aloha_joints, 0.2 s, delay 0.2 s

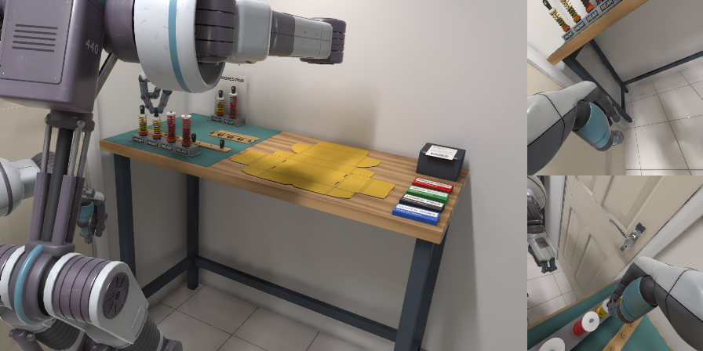R joints 108 27 -92 101 105 -56 -37, 610 117 979, 0 -2 -100, -24 97 -1, 0, tips 22 46 152, 25 69 154, 9 53 89. L joints -22 25 -17 140 -16 -58 36, 274 169 689, 0 0 -100, -100 0 0, 20, tips 22 -38 153, 30 -78 154, 6 -78 154. Torso joints 474. Base. Camera -753 -479 1333, 92 16 -36, 19 -98 6
[-0.385, 0.442, -0.293, 2.451, -0.284, -1.015, 0.627, 0.17, 0.022, -0.038, 0.153, 0.030, -0.078, 0.154, 0.006, -0.078, 0.154, 1.881, 0.478, -1.599, 1.760, 1.834, -0.984, -0.643, 0.00, 0.022, 0.046, 0.152, 0.025, 0.069, 0.154, 0.009, 0.053, 0.089, 0.474, 0.000, 0.000, 0.000]

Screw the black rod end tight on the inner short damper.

[-0.383, 0.441, -0.294, 2.455, -0.286, -1.020, 0.626, 0.17, 0.022, -0.038, 0.153, 0.030, -0.078, 0.155, 0.006, -0.079, 0.154, 1.951, 0.539, -1.689, 1.944, 1.366, -0.823, 0.208, 0.00, 0.023, 0.063, 0.146, 0.027, 0.052, 0.147, 0.009, 0.053, 0.082, 0.472, 0.000, 0.000, 0.000]
